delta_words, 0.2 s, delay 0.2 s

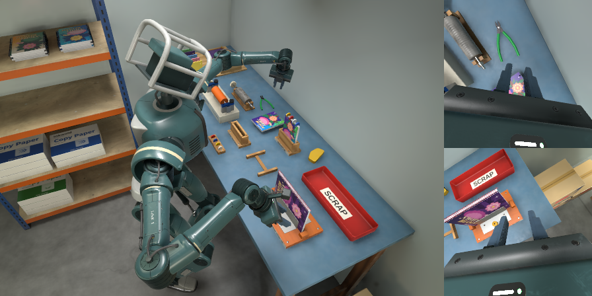R 201 840 531, 64 76 9, 13 1 -99, 40. L 300 904 1371, 0 95 30, 93 11 -34, 24. Base. Camera 1898, 0 71 71, 100 0 0

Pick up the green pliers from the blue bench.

R right 0 L right 5 down 86 away 67 tipaway 6 ccw 31 tipright 4 B500500500
